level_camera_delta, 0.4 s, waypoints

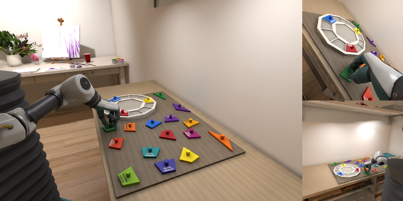R -187 374 634, 0 100 0, 70 0 71, 5, tips 15 37 125, 24 56 126, 6 57 126, -10 40 66, -21 39 59. Base. Camera 407, -1 39 92, 100 3 0

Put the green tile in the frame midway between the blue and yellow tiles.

R506463524501505500495t501504498i499500499m500500499r500501498l500500498 B500500500
